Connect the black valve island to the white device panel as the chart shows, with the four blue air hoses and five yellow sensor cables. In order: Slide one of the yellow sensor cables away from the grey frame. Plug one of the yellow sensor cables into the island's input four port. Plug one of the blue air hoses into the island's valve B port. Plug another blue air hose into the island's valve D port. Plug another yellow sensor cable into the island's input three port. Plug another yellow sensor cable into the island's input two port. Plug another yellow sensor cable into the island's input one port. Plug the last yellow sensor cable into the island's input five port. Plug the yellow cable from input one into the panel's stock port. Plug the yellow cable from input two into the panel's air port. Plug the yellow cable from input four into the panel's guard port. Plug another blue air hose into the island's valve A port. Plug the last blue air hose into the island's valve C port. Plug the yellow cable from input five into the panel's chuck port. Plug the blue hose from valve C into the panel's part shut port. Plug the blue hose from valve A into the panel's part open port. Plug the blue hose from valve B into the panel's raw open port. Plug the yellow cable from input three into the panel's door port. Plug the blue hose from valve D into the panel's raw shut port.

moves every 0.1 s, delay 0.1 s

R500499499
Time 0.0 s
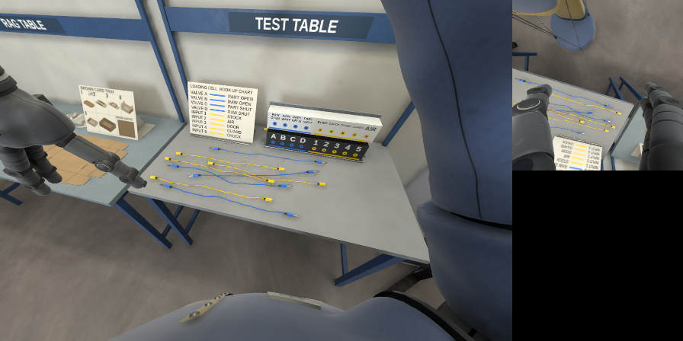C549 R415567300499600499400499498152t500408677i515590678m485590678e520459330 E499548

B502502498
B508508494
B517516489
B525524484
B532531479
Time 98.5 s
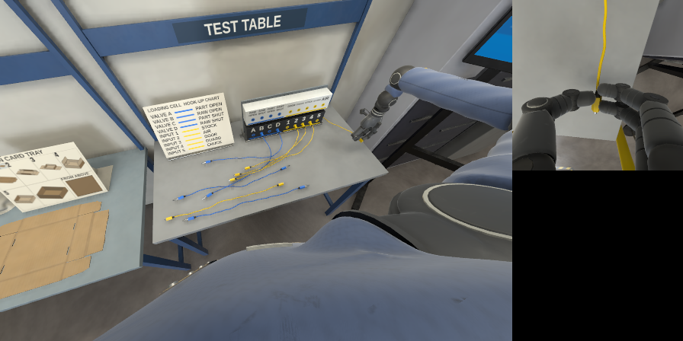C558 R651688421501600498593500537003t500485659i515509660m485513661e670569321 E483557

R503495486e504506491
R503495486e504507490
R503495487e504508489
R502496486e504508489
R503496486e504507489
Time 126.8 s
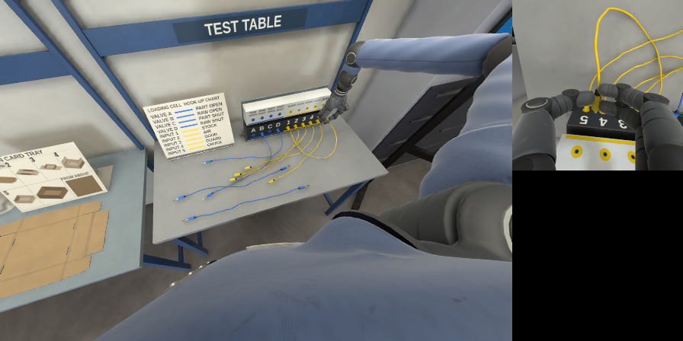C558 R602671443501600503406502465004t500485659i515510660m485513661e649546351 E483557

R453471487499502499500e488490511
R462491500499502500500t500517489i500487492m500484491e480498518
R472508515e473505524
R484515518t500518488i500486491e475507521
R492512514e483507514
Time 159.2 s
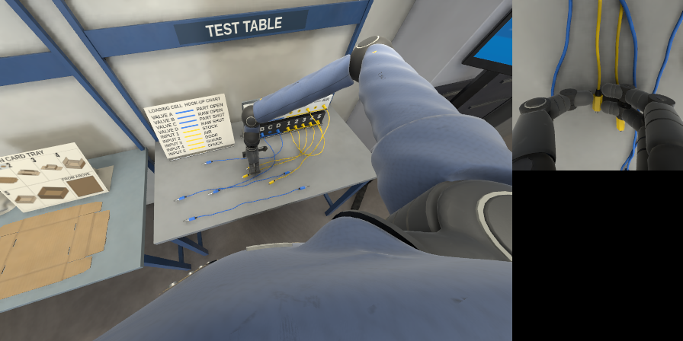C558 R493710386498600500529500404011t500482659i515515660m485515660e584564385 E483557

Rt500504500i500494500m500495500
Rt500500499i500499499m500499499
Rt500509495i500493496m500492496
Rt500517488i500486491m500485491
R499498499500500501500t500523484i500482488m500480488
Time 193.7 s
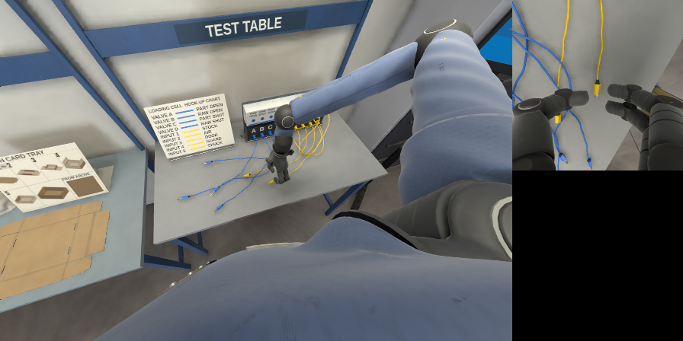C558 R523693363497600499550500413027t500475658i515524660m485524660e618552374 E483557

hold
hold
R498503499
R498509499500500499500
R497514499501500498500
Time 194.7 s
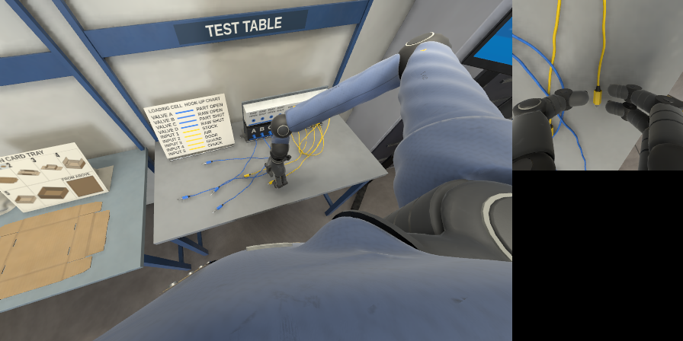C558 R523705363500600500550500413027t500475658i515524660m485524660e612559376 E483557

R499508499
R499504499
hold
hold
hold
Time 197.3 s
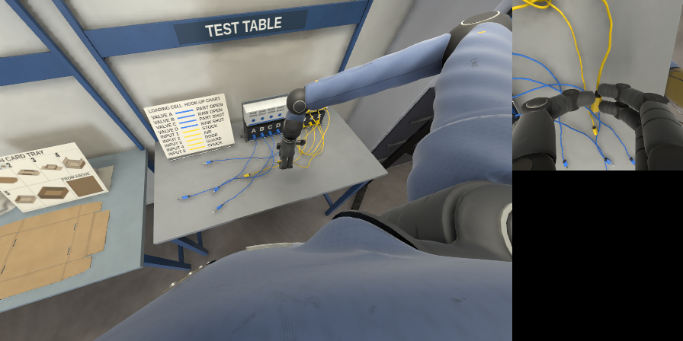C558 R534684378497600503514504401003t500485659i515509660m485512661e630546367 E483557

R526473538503529499500
R527475537503529499500
R527476537503529498500e511490491
R527478538502529498500e507490494
R527479539502528498500e504492496
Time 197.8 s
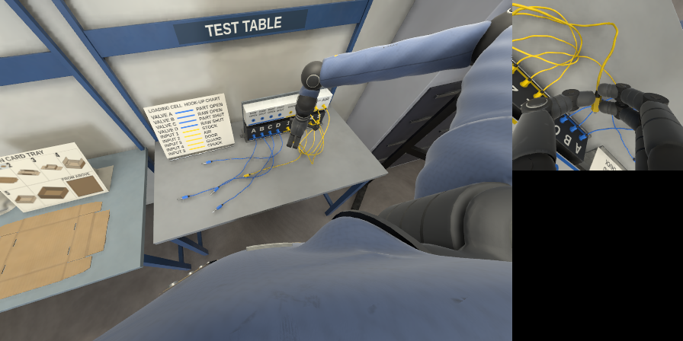C558 R550669401502600508455508411003t500485659i515509660m485512661e640540359 E483557

R527480540502528498500e500494499
R528479541502528497500
R527480543502527497500
R522487547502524497500
R516496549502521497500e477501518
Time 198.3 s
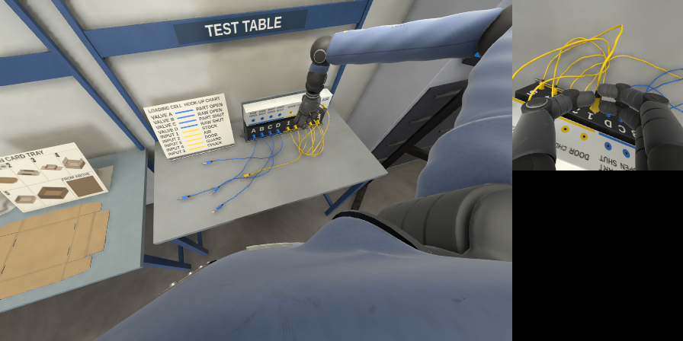C558 R566659425509599507417512446003t500485659i515509660m485512661e640536358 E483557

R507509542501517497500e471504522
R499519531501512498500e473509520
R496522517502507499500
R496517507
R498510501501500499500
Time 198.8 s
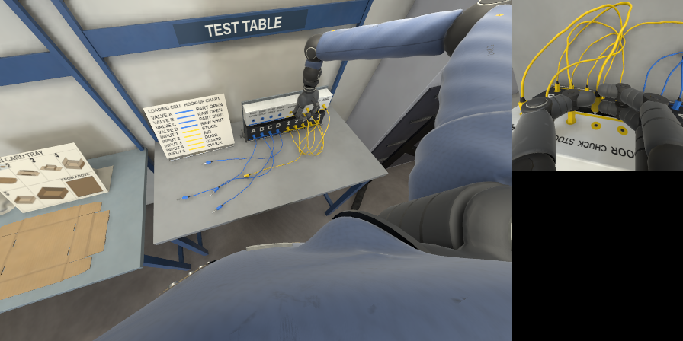C558 R569667442513599505406514469003t500485659i515509660m485512661e628539366 E483557

R499503499
hold
R498499499
hold
hold
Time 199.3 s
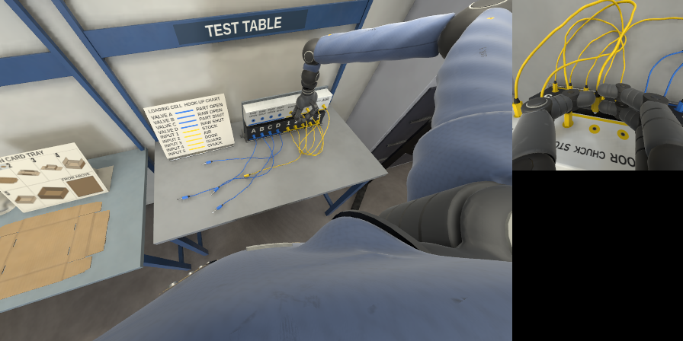C558 R569669443514599506406515468003t500485659i515509660m485512661e626540368 E483557

R497498504
R495498510500499500500
R493498513500498500500
R493498512
R496498509
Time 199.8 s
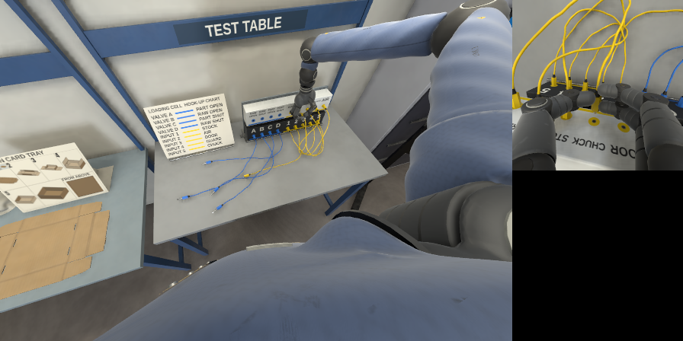C558 R567669448514599506407515467003t500485659i515509660m485512661e623541370 E483557

R498498505
R498498504
R497497505
R496497506
R496498508
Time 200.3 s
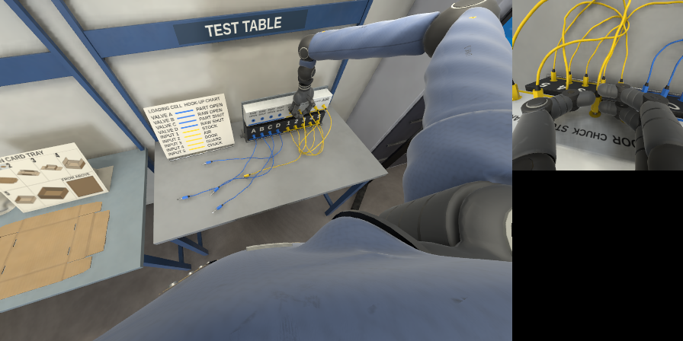C558 R565669452514599506407515467003t500485659i515509660m485512660e620541372 E483557

R496498510
R495498511
R496498508
hold
R497498504
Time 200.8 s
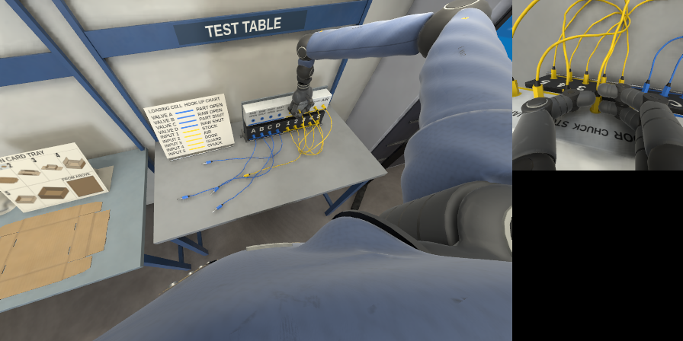C558 R565669455514599506407515467003t500485659i515509660m485513660e617542375 E483557

R498498502e498499501
R498498500e498499501
R498498499e498499501
Re498501501
hold
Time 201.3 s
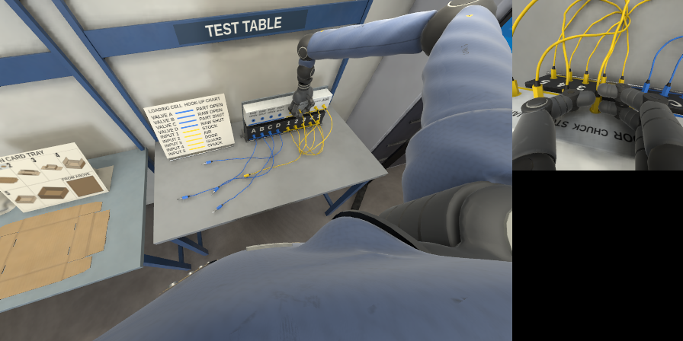C558 R565669454514599506407515467003t500485659i515509660m485512660e618540373 E483557

hold
hold
R498498498i500483489
R499498497t500515490i500490493m500486492
R499498497500500499500t500501496i500504497m500500497
R499497497t500491501i500514500m500510500
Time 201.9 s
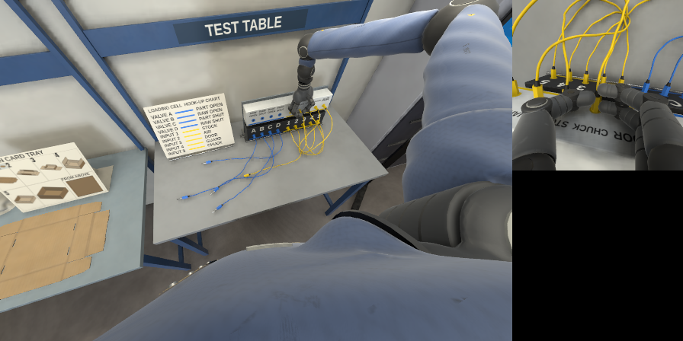C558 R565669453514599506407515467003t500485659i515509660m485512660e618540373 E483557

R499496497500500499500t500489501i500515500m500512500
R499495498t500489501i500513502m500512501
R499495498500500499500t500496500i500505501m500505500
R499493498m500501500
R499485497
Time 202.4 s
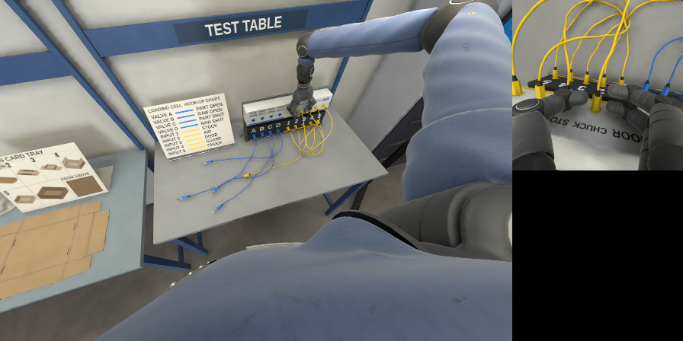C558 R565667453515599506407517467028t500474659i515524660m485524660e618539373 E483557

R498476493500499500500
R491471483500498500500
R481473472500496500500
R469487462500491500500e504493497
R460504454499486501500e498498501
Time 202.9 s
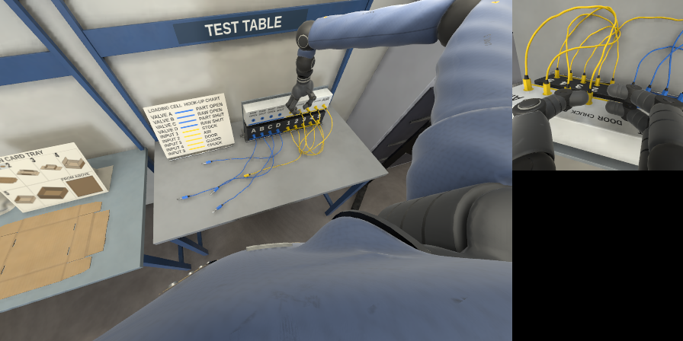C558 R561656446515599507408517464027t500475659i515524660m485524660e622534370 E483557

R457511452498483501500
R457512453498481501500
R457512452498479502500
R458512452498478502500e493507505
R459512453498477502500e488506507
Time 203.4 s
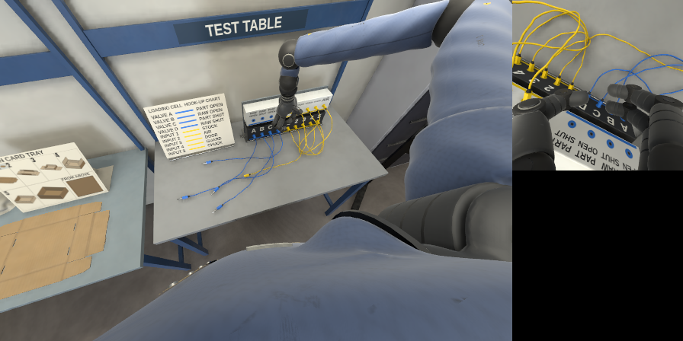C558 R536662419510599510428514433027t500475659i515524660m485524660e620535372 E483557

R459512453498476502500e486507508
R460513454498476502500e487509508
R461514454497475502500e484510509
R461515454497475502500e480511510
R462514455497475502500e475510511
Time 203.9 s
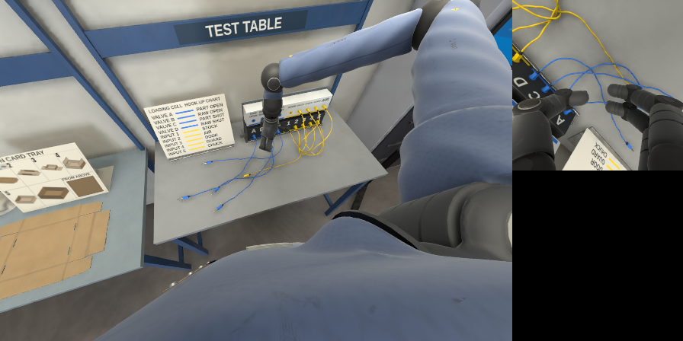C558 R514670395503599510466510407027t500475659i515524660m485524660e610538377 E483557

R462514455497475501500
R461514455497475501500
R461514454497475501500
R461512454498475501500e461513512
R460511454498476501500e457511511
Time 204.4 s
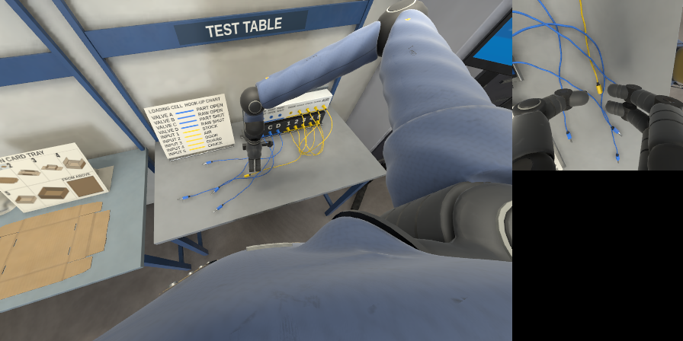C558 R493679370498600505513506401027t500475659i515524660m485524660e592545384 E483557

R460511453497477500500
R460509452498478500500
R459507453498480500500
R459510452498482499500e440513504
R460511454498483499500e441514501
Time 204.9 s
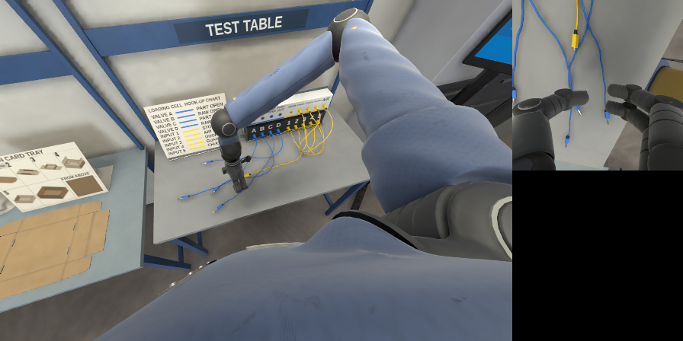C558 R474683347497600501549502413027t500475659i515524660m485524660e562551390 E483557

R466512461499487500500e451515498
R474513469499491500500
R482512478499494500500
R488510485500497501500
R493506491500499501500
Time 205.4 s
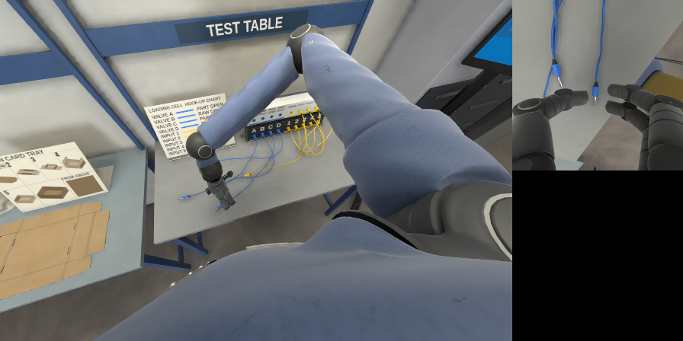C558 R457692328498600498568500426027t500475659i515524660m485524660e535558389 E483557

hold
R498500498
hold
hold
hold
R499503499
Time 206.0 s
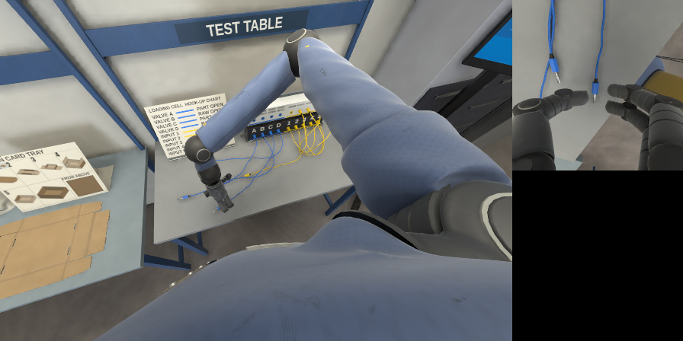C558 R455693326498600498568500427027t500475659i515524660m485524660e533561388 E483557

R498509500501501499500
R497515500
R496518500501501499500
R497520500501502499500
R498521499
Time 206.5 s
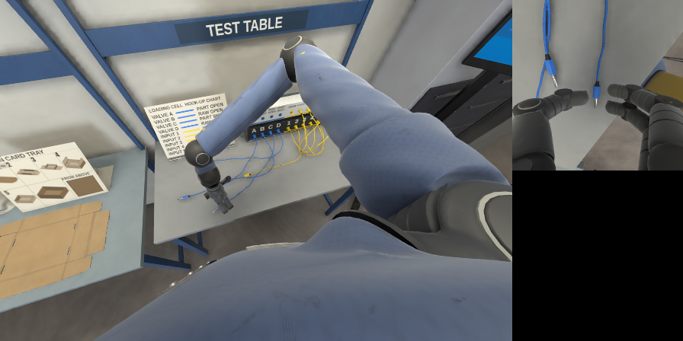C558 R454699327499600499567500426027t500475659i515524660m485524660e531566388 E483557

R499518500e497511497
R499513499501500500500e498508498
R499508499
R500505498
R500502499
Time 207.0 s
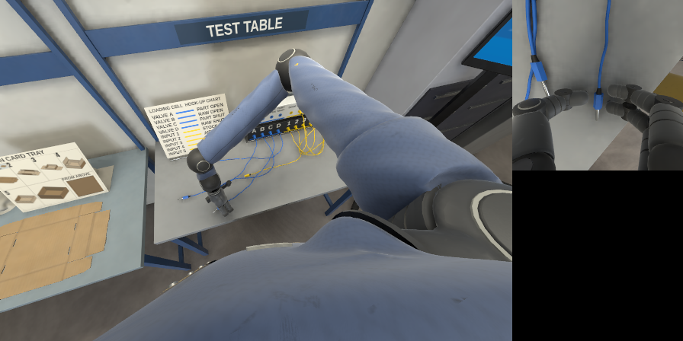C558 R454709327500600500566500425027t500475659i515524660m485524660e529572386 E483557

R499500499
hold
hold
Rt500505500i500496500m500496500
Rt500506500i500495500m500495500
Ri500495500m500495500
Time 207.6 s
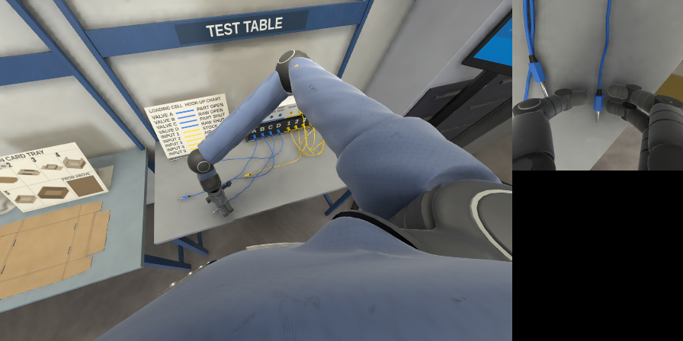C558 R454710327500600500566500425027t500475659i515524660m485524660e529573386 E483557

R500499498499500501500t500503500i500495500m500495500
Rt500502500i500495500m500495500
Rt500503500i500495500m500495500
Rt500503500i500495500m500495500
Rt500504500i500495500m500495500
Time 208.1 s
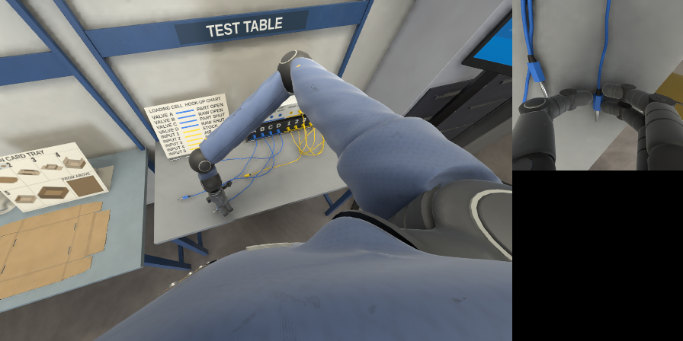C558 R454710327499600499566500425012t500481659i515516660m485516660e530573386 E483557

R499499499t500504500i500495500m500495500
Rt500499500i500495500m500500499
Rt500503497i500497498m500496498
Rt500512492i500492494m500490494
R500498499t500520487i500487491m500484491
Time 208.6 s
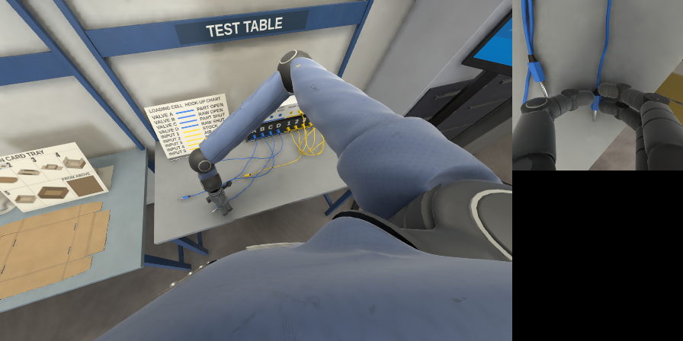C558 R454710327499600499566500425005t500483659i515510661m485513660e530573386 E483557

R500493499t500522485i500484490m500482489
R500487500t500522485i500483490m500480489
R502477503500503500500i500483489
R506468507500506500500m500480488
R515463517500510500500e528470507
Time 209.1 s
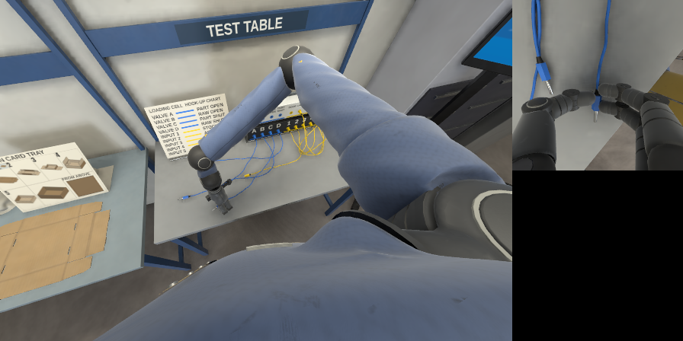C558 R454706327498600499566500425004t500485659i515510660m485513661e532569387 E483557

R523462529500515500500
R529465537500519500500
R533469542500521499500
R535472543500523499500e559475500
R534473543500525500500e558476496
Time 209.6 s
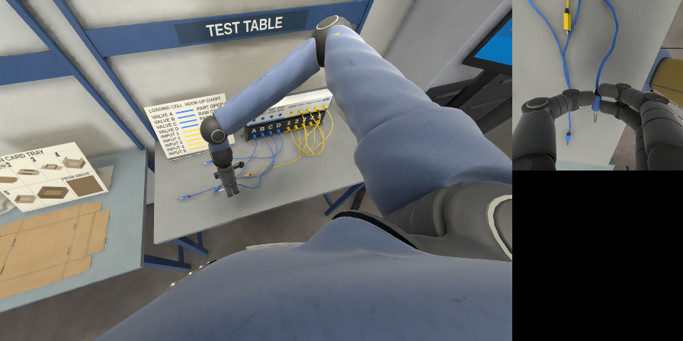C558 R466686342497600500543501410004t500485659i515510660m485513661e555553390 E483557

R533475542500526500500
R535476541500526499500
R537478540501526499500
R538482540501527499500e550490487
R539484540500528499500e546489486
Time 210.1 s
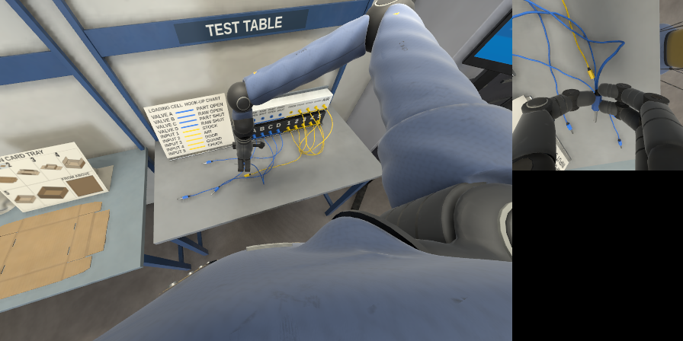C558 R488671368498600501491501400004t500485659i515510660m485513661e586542386 E483557

R540486539500527499500
R541487539501527499500
R542489538501527499500
R543488539501526499500e539496482
R544488539501525499500e533495483
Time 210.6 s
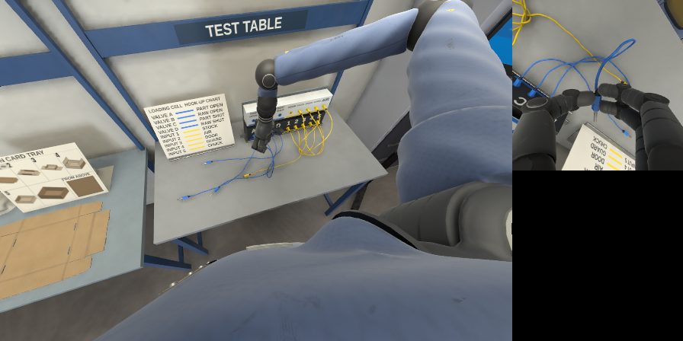C558 R508666388499600502446501416004t500485659i515510660m485513661e610539377 E483557

R544488540501524499500e532497483
R543489542501523499500e527497485
R540496544501521499500
R533501547501519499500
R520511543501515499500
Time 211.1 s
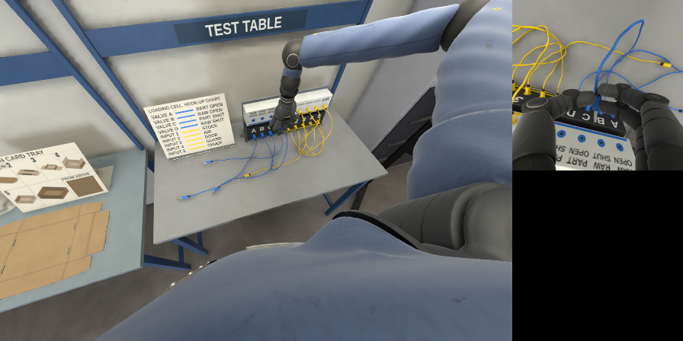C558 R535660414500600502412501452004t500485659i515510660m485513661e625537369 E483557

R507517535501510499500
R498517524501505499500e484508510
R495513515501502500500
R496506506
R498502501
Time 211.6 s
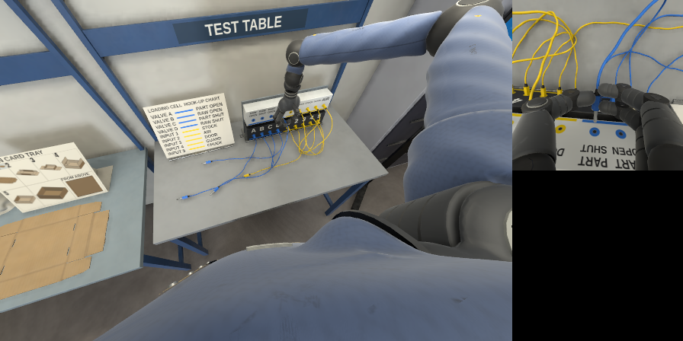C558 R540668431501600501405502468004t500485659i515510660m485513661e620541372 E483557

hold
hold
hold
hold
R499498499
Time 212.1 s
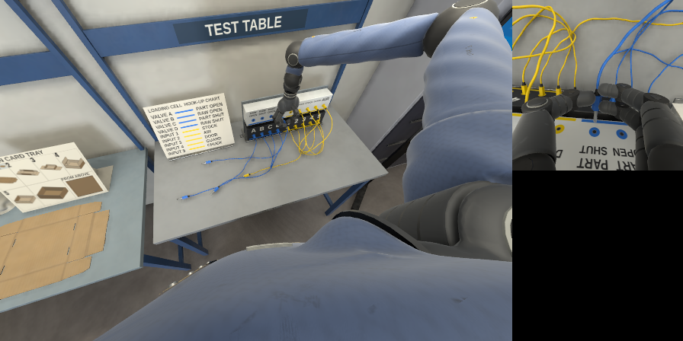C558 R540669432501600502405502468004t500485659i515510660m485513661e620541372 E483557

R498498502500500499500
R497497505
R496497507499501499500
R496497507
R496498506499500500500
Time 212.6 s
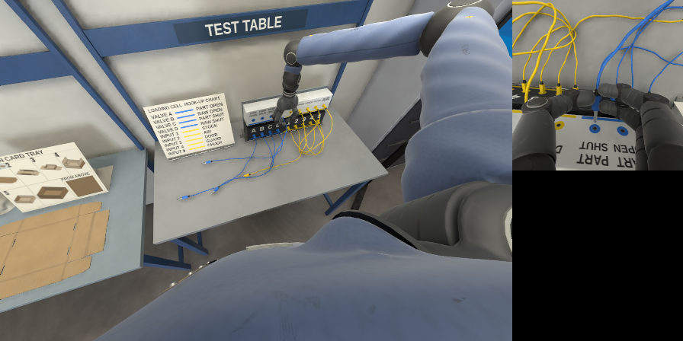C558 R539668435502600501405502469004t500485659i515510660m485513661e617541374 E483557

R497498505
R498498504
R498498504
R498498503
R497498503
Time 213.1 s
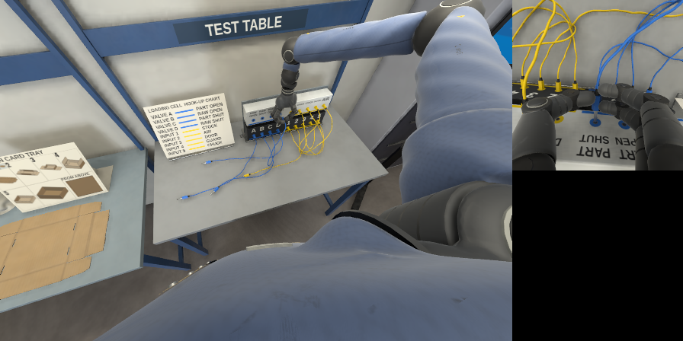C558 R538668438502600500405502469004t500485659i515510660m485513661e614541375 E483557

hold
hold
hold
R498498502
R497498507
